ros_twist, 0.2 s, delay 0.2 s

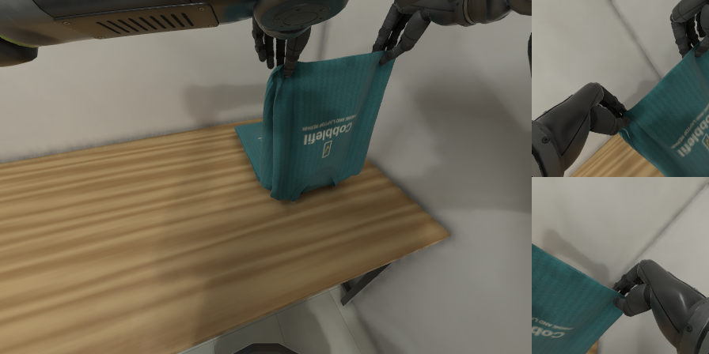R 629 -234 358, 47 17 -87, 82 29 50, 3, tips 10 31 124, 24 48 125, 3 51 127, -13 49 122, -28 49 109. L 555 -39 358, 50 0 -87, -87 0 -50, 1, tips 18 -36 125, 21 -53 126, 4 -50 126, -13 -47 122, -27 -49 109. Base. Head 0 35. Camera 167 -2 462, 71 0 -71, 0 -100 0

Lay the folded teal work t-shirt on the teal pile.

right_twist: {linear: {x: 0.074, y: 0.028, z: -0.058}, angular: {x: -0.02, y: 0.06, z: 0.01}}
right_gripper: {position: 0.000}
right_thumb: {thumb_x: 0.000, thumb_y: 0.000, thumb_z: 0.000}
right_index: {index_x: 0.000, index_y: 0.000, index_z: 0.000}
right_middle: {middle_x: 0.000, middle_y: 0.000, middle_z: 0.000}
right_ring: {ring_x: 0.000, ring_y: 0.000, ring_z: 0.000}
right_little: {little_x: 0.000, little_y: 0.000, little_z: 0.000}
left_twist: {linear: {x: 0.076, y: 0.027, z: -0.059}, angular: {x: 0.01, y: 0.08, z: 0.00}}
left_gripper: {position: 0.000}
left_thumb: {thumb_x: 0.000, thumb_y: 0.000, thumb_z: 0.000}
left_index: {index_x: 0.000, index_y: 0.000, index_z: 0.000}
left_middle: {middle_x: 0.000, middle_y: 0.000, middle_z: 0.000}
left_ring: {ring_x: 0.000, ring_y: 0.000, ring_z: 0.000}
left_little: {little_x: 0.000, little_y: 0.000, little_z: 0.000}
cmd_vel: {linear: {x: 0.000, y: 0.000}, angular: {z: 0.00}}
head: {pan: 0.00, tilt: 0.00}
